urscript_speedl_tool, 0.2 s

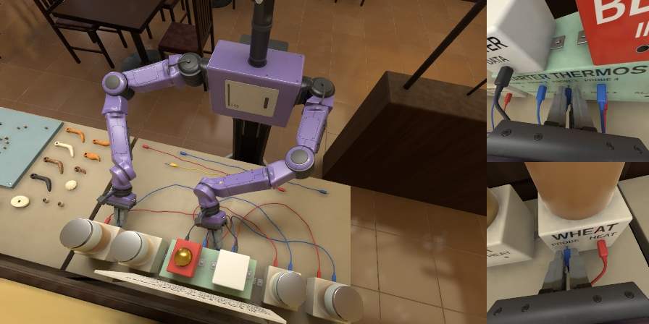R -448 934 219, -16 70 -69, -97 0 23, 12. L -51 879 127, 19 61 -77, -85 50 19, 12. Base. Camera 993, 5 88 47, 100 -5 0

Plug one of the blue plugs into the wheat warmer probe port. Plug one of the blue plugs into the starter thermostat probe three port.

speedl(in_tool([0.019, 0.003, 0.029, -0.02, 0.07, -0.02]), a=5) # right
rq_move(255) # right
speedl(in_tool([0.024, 0.004, 0.025, 0.00, 0.08, 0.00]), a=5) # left
rq_move(255) # left
set_base([0.000, 0.000, 0.00])
